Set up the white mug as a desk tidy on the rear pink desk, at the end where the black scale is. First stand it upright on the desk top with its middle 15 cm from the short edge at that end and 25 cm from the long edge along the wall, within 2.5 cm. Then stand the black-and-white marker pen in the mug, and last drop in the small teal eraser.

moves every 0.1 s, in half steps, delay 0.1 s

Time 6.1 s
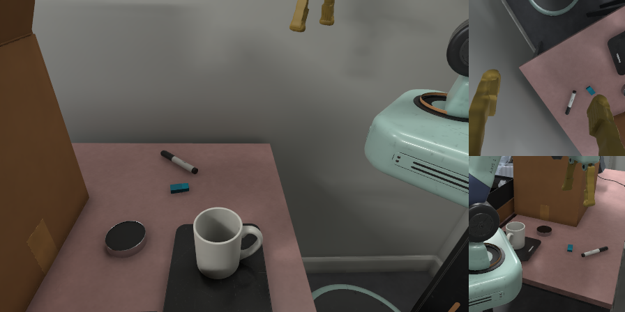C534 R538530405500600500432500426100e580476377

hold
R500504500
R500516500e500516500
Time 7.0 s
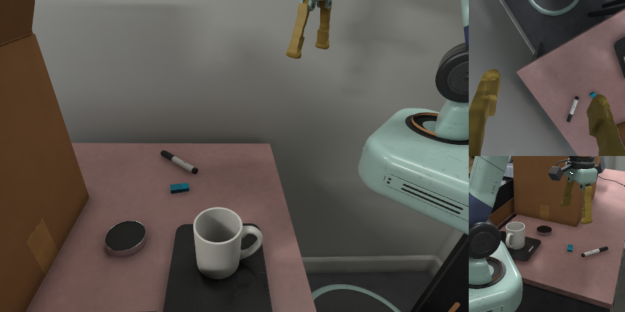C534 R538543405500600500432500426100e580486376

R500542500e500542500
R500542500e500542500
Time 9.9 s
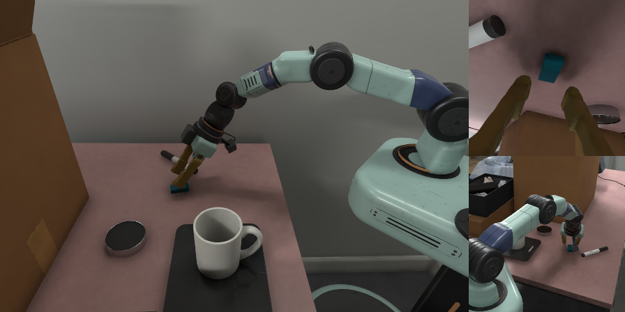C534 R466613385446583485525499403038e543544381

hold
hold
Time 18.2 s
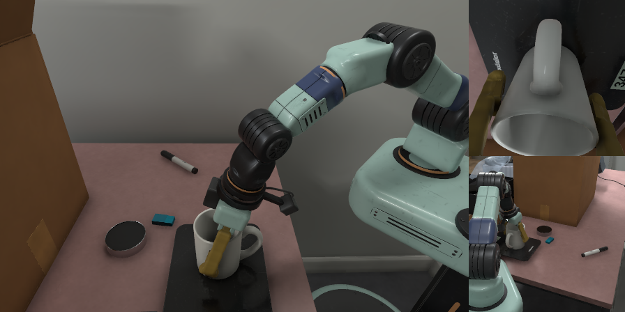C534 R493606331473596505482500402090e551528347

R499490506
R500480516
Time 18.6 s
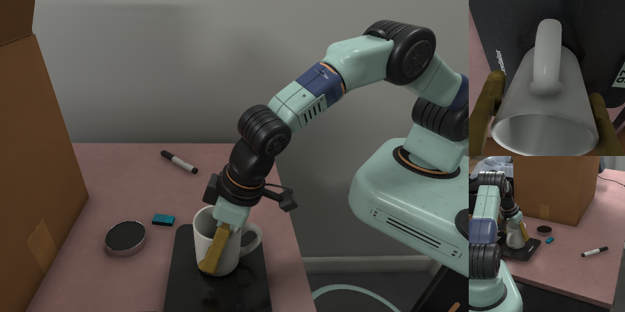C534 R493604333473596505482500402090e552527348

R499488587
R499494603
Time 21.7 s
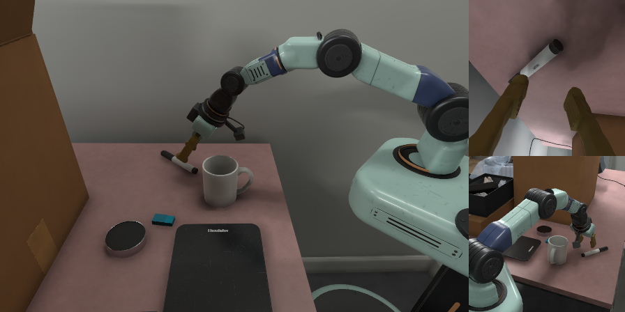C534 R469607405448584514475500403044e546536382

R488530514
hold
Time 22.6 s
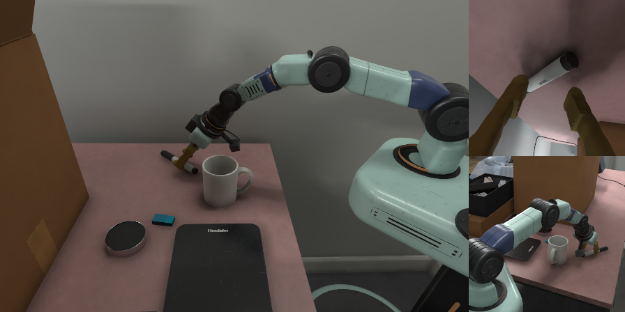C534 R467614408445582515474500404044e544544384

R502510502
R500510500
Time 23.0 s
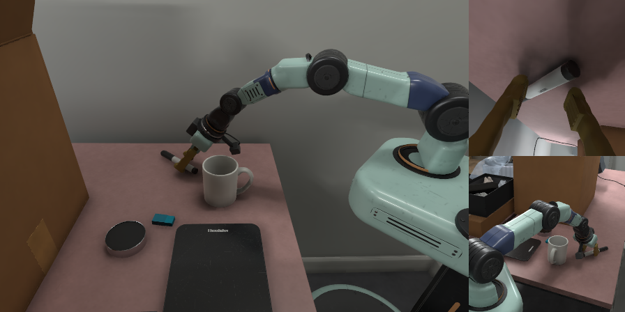C534 R467616408445582515474500404044e543546384

R500512500
R500510500
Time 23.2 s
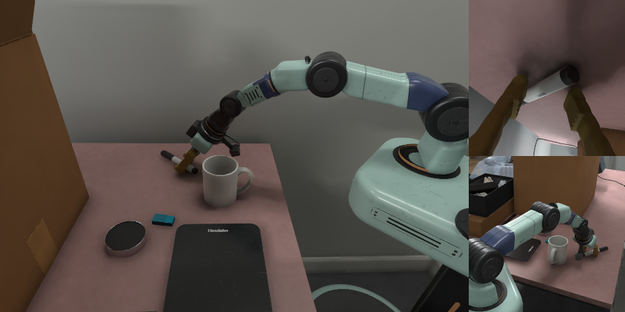C534 R467618408445582515474500404044e543547384

R500512500
R500514500
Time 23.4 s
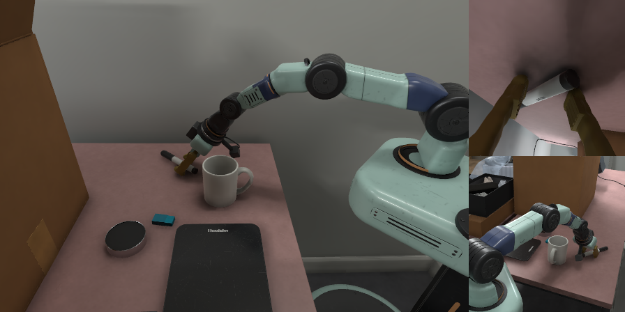C534 R467618408444582516474500404044e543548384

R500500500
hold
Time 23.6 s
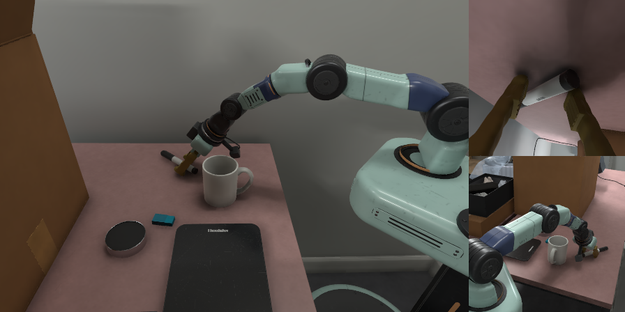C534 R467618408444581516474500404044e543548384

hold
hold
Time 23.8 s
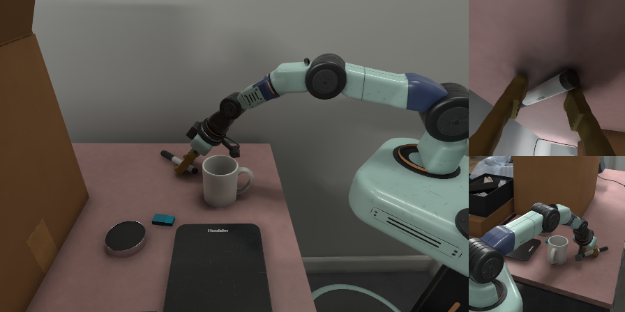C534 R467618408444582515474500404044e543547384

hold
hold
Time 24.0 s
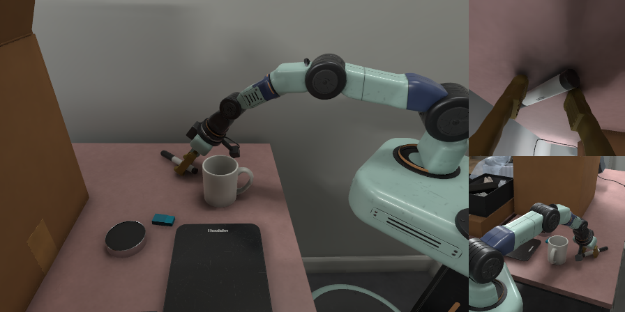C534 R467618408445582515474500404044e543547384

R500500500500500500460
R500502500500500500460
R500502500500500500460
hold
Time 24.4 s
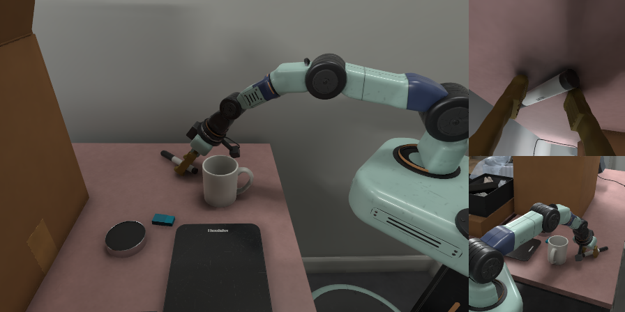C534 R467618408444582515474500404040e543548384

R500500502500500500470
hold
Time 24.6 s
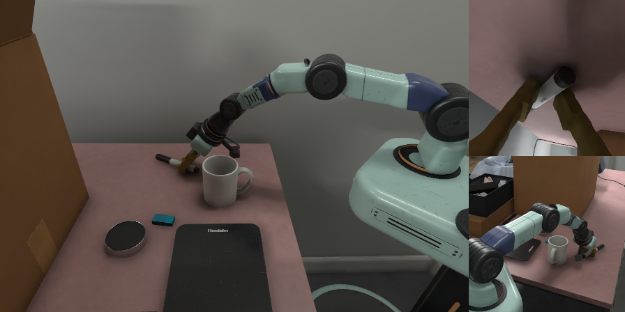C534 R467619408445582515474500404016e543548384

hold
hold
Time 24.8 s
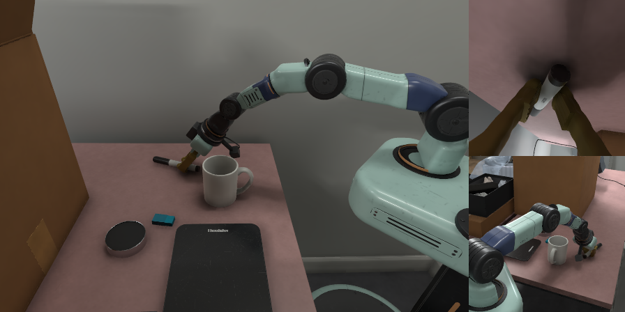C534 R467619408445582515474500404015e543548384

R500500500
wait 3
R504478499509488497500
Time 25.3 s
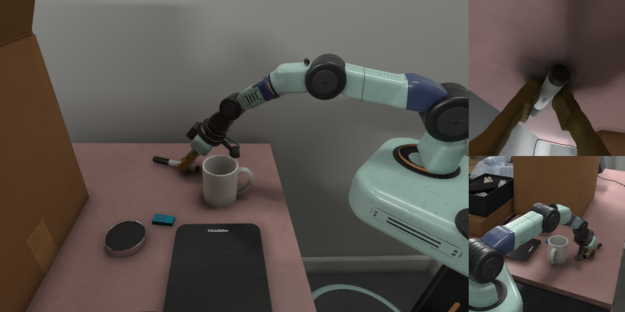C534 R467619408445582515474500404015e543548384

R505456497521476493500
R507440493532464489500
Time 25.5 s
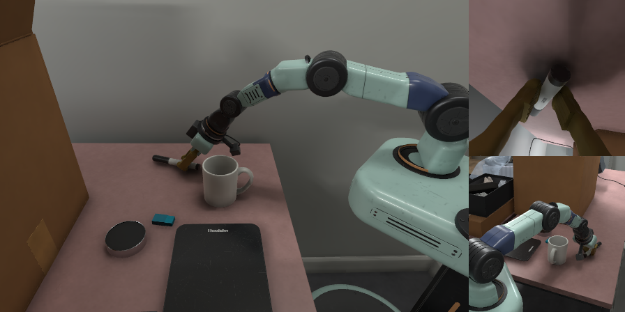C534 R468614407445582516482508402015e544543383

R507432493541454486500
R507430493545448483500
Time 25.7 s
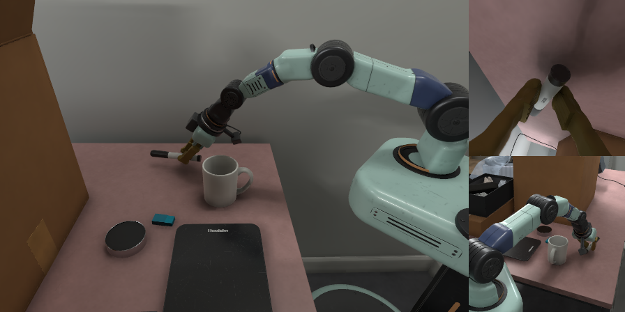C534 R468607407446582519499522403015e545538382

R509434493547446481500
R509440493547446481500
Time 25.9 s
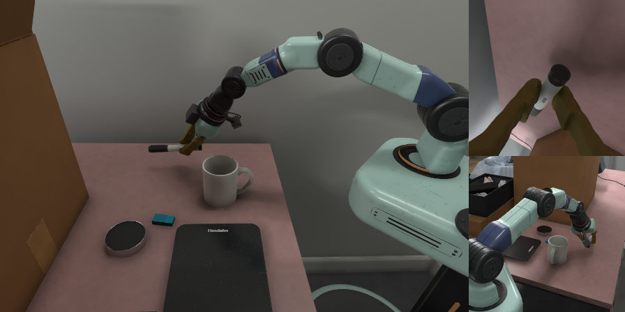C534 R469602406447582522514534407015e546536381

R507444493548444479500
R507446491548444477500
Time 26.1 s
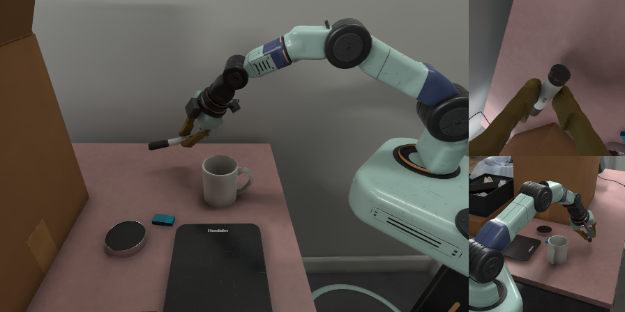C534 R470595405448582526535548419015e547531379

R509446491548446477500
R512448490546446477500
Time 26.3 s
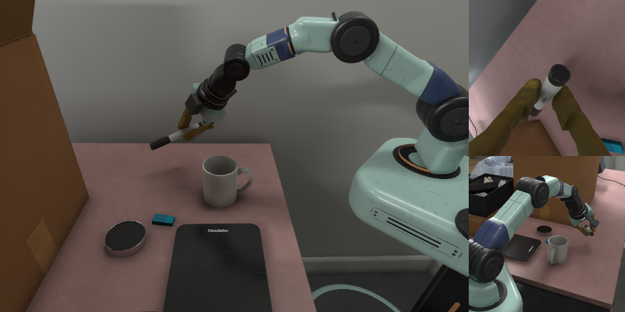C534 R471590404449581530554557438015e548528377

R512448488544446474500
R514452486545448472500
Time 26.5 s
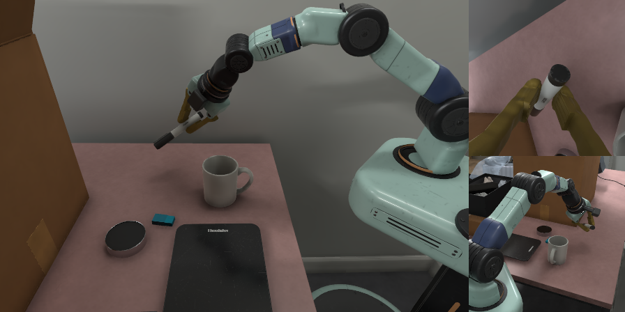C534 R472584403450580533570560461015e550525375

R515452484545448472500
R520456477545448470500
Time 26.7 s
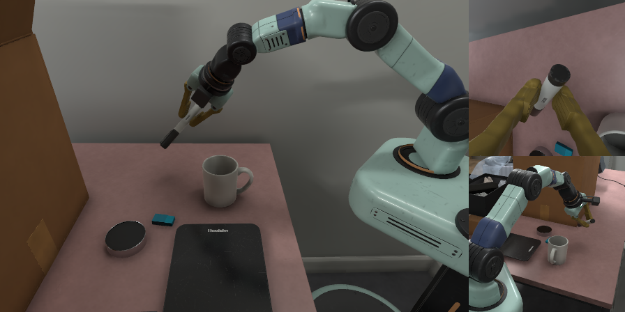C534 R474579402451579537581557485015e551523373

R527462472543448468500
R534476463543448468500
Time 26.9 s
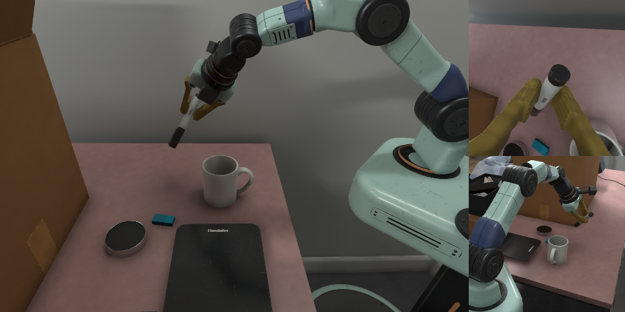C534 R476574399453578541587548510015e553520371

R539488455542448466500
R544496450542450466500
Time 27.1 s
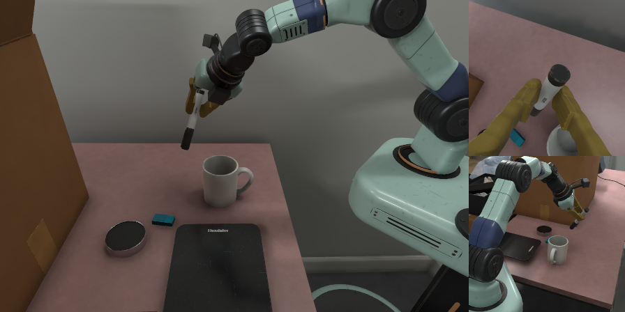C534 R480572395453577544588534534015e556517368

R546500448538454465500
R542502452531464472500
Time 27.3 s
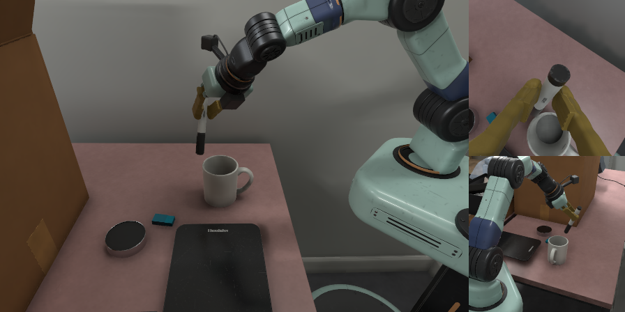C534 R484572389454575548583516554015e560514365

R534502461521474479500
R522502477512486488500
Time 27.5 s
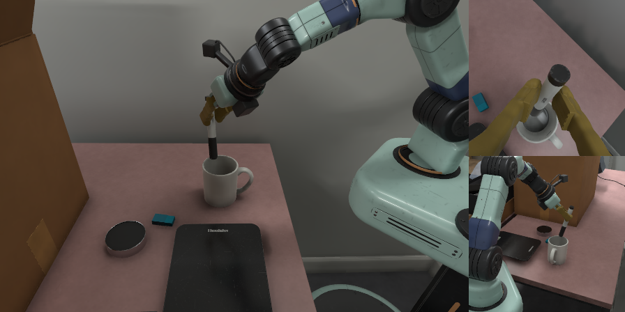C534 R489571384455574550576503565015e562512362

R509502493503496494500
hold
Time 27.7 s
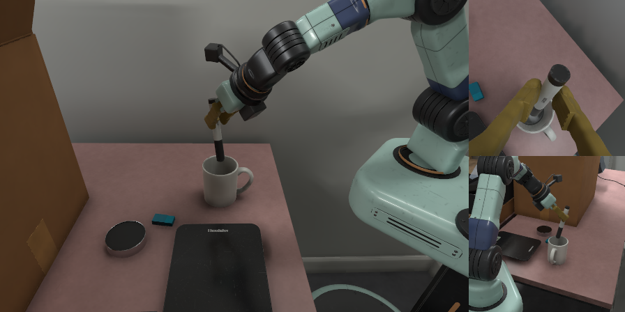C534 R491572382456574551574497568015e564511361

hold
R500518500
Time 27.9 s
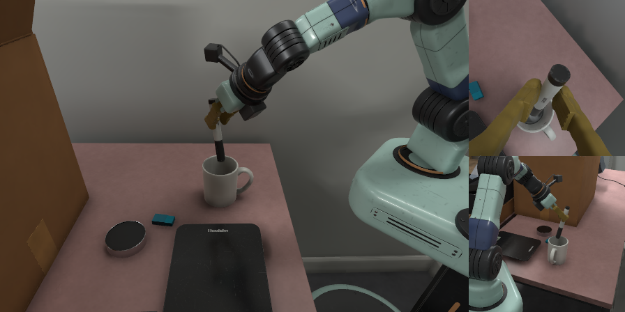C534 R490572383456574551574497568015e564511361

R500540498
R500562500
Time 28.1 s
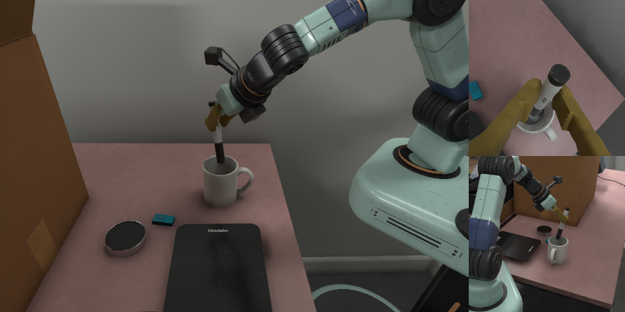C534 R490574383456574551574498567015e563511361

R500576500
R500574500
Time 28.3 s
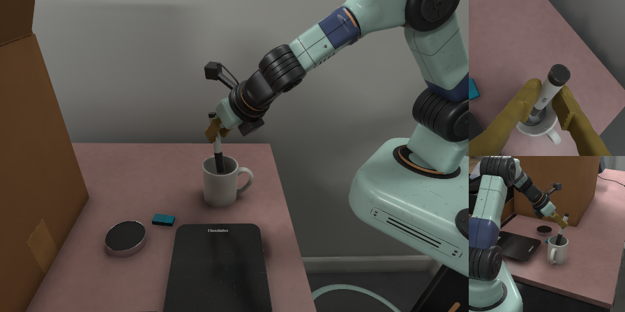C534 R490581383456574551574497567015e561513361

R502564498
R502546498
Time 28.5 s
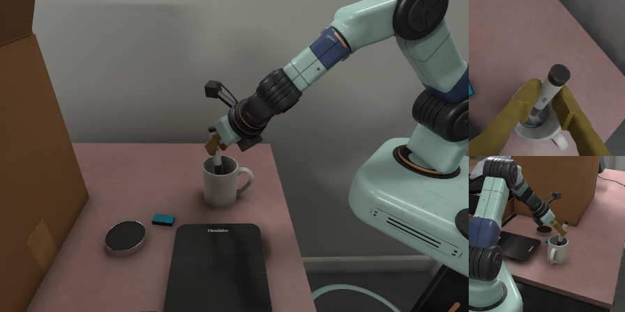C534 R490589383456574551574497567015e558516360

R502530500498500500521
R500514500
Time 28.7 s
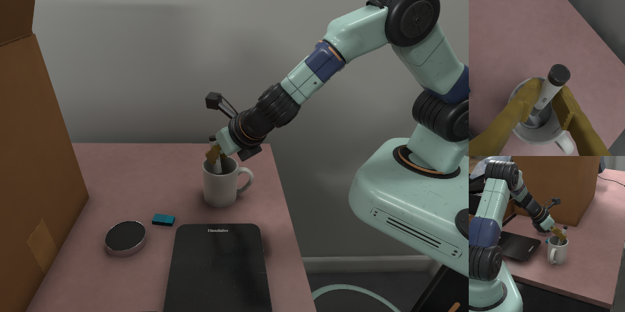C534 R490594382456574551574498567015e555518360

hold
R500500500
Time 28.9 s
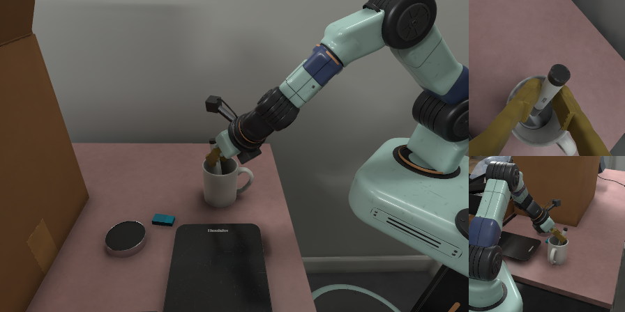C534 R490595382456574551574498567016e555519360

hold
hold
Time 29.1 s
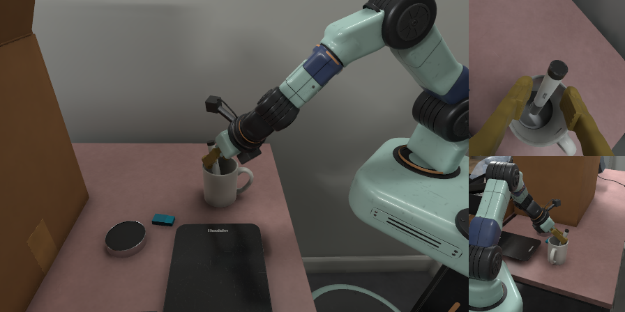C534 R490595382456575550574498567036e555519360

hold
hold
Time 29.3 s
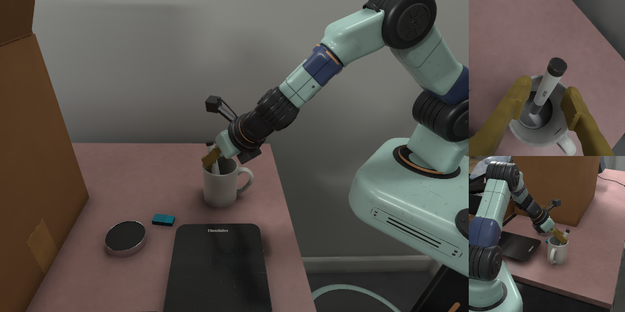C534 R490595382456575550574498567036e555519360

hold
R500474500500494498500
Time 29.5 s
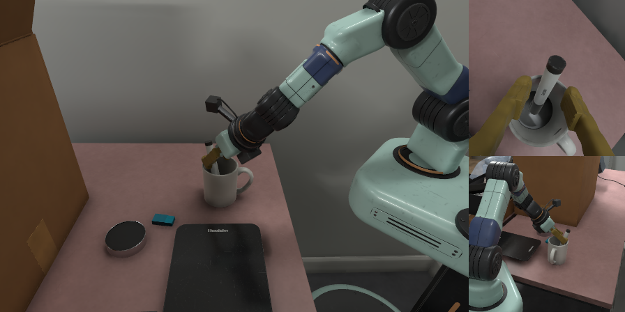C534 R490595382456575550574498567036e555519360

R500446498499486496500
R498422498495478493500
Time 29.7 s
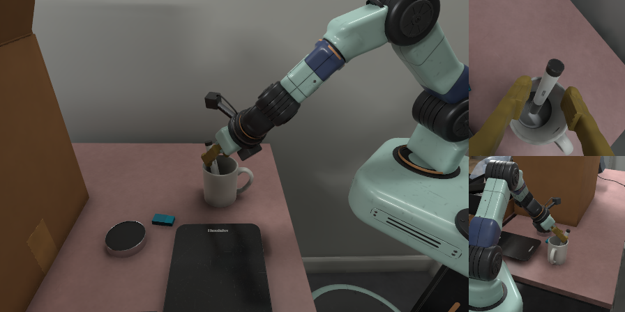C534 R490589382455575548571497571036e558515361

R495416495495472491500
R482442487495470493500
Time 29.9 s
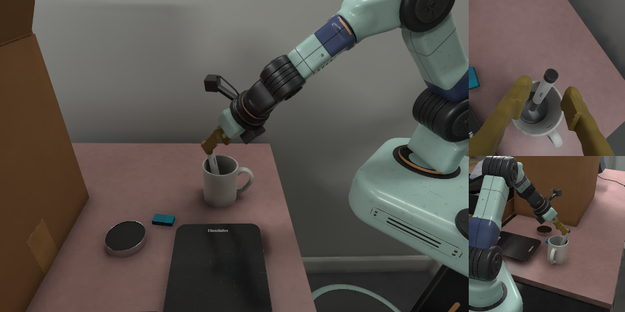C534 R490580382453578542563497577036e563511363

R469484475495470493500
R449538460495460493500
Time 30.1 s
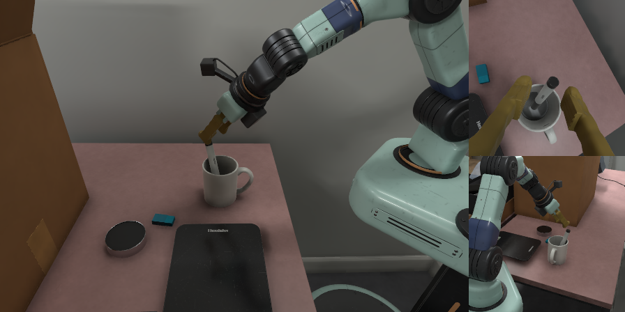C534 R487578379451580535554497584036e563511363

R433580447495448493500
R428600443494444497500
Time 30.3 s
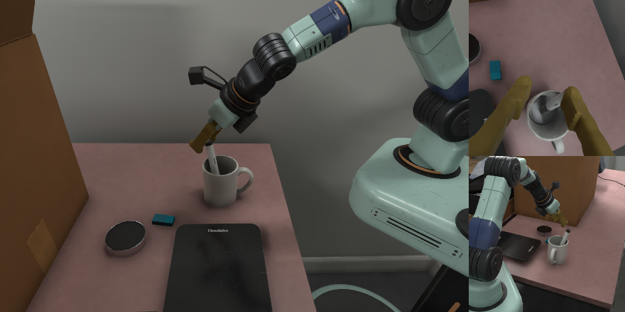C534 R482583375448581527543497590036e560513363

R430602443494448501500
R433596445495460503500
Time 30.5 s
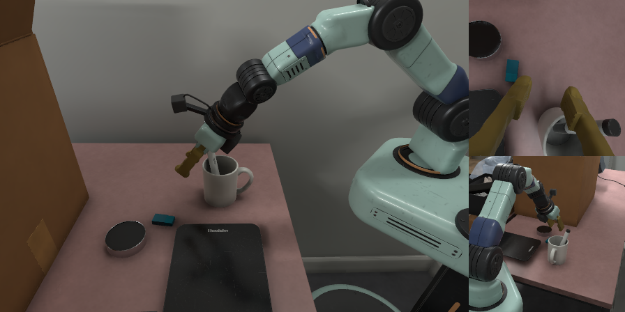C534 R473597368445583513520499598036e550524364

R437590450497474504500
R451570460
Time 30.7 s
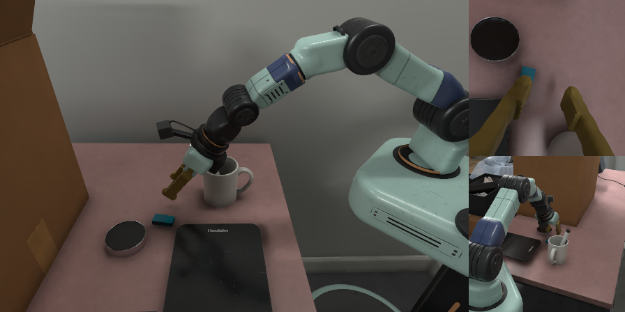C534 R466606363443582506510499599036e544534362

R470548473
R486524486500498502500
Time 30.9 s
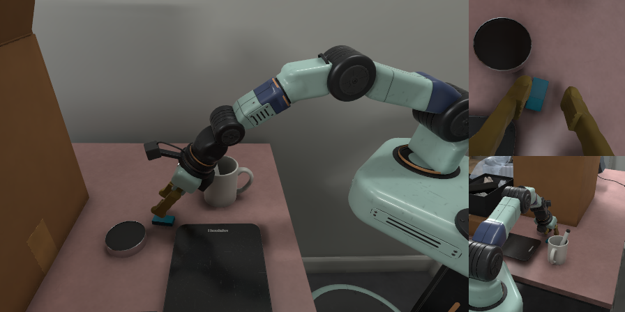C534 R462612360443582506509499600036e542542361

hold
hold
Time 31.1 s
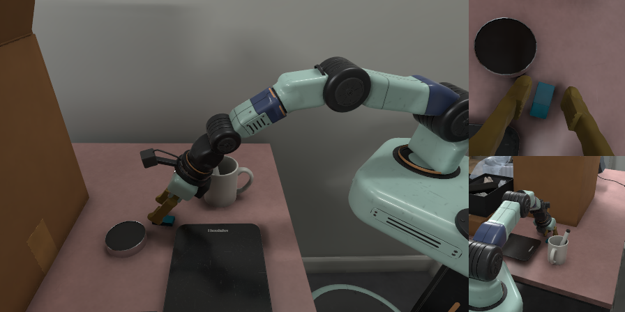C534 R461613359443582505508499600036e541543361

hold
R500516502
R499530504
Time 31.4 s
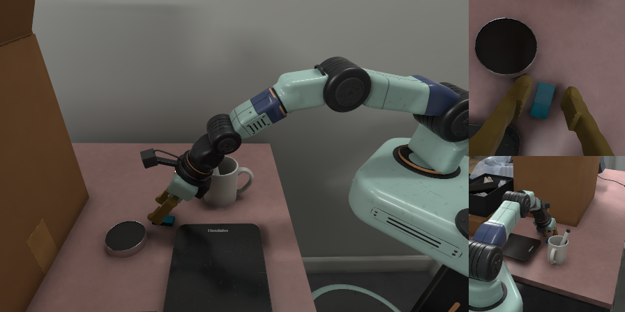C534 R462613359443582505508499600036e541543361

R499530504
R500522502
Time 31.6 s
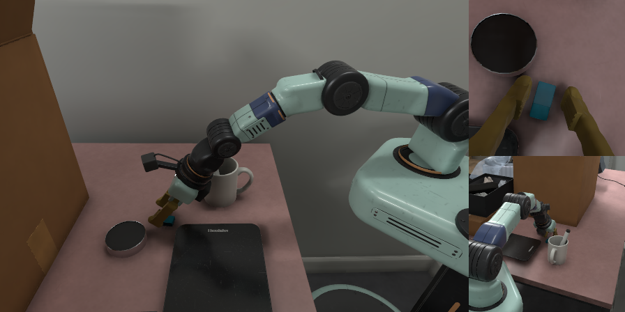C534 R462616359443582505508499600036e541545361

hold
R502504500
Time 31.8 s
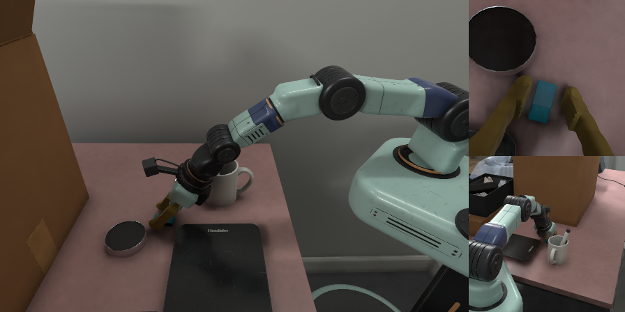C534 R461618359443582505508499600036e541547361

hold
R500502500500500500464
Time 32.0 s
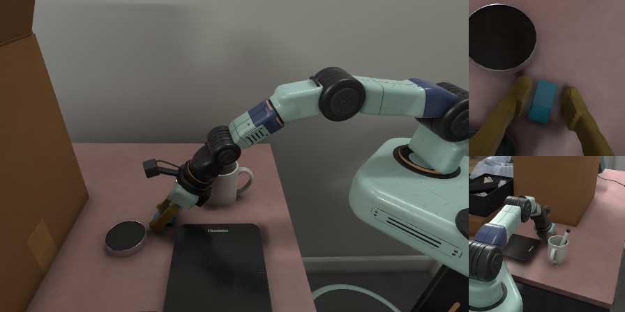C534 R461618359442582505508500600036e541547361

hold
hold
hold
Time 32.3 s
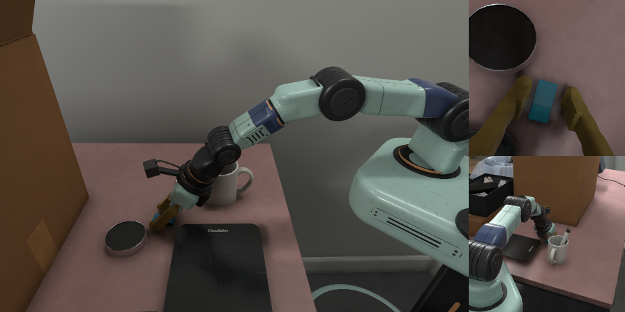C534 R461619359442582505508500600036e541547361

hold
hold
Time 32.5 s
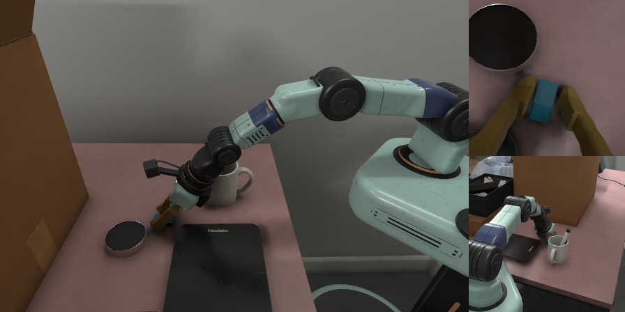C534 R462619359442582505508500600022e541547361

hold
hold
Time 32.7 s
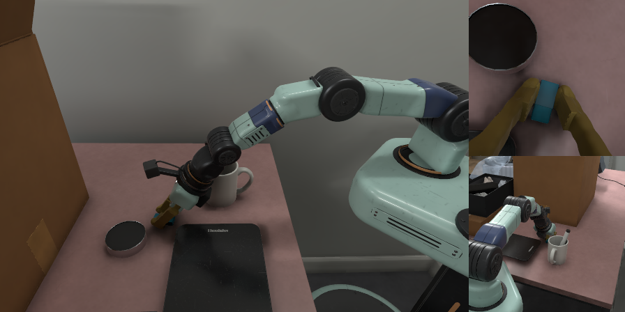C534 R462619359442582505508500600019e541547361

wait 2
R507484505500502500500
R515466510502506502500
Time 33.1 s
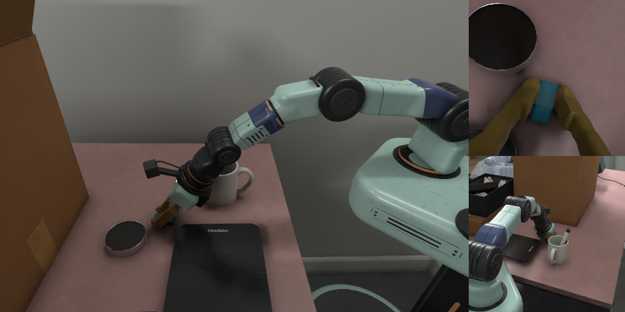C534 R461619359442582505508500600019e541547361

R526440516506510503500
R533422521509516505500
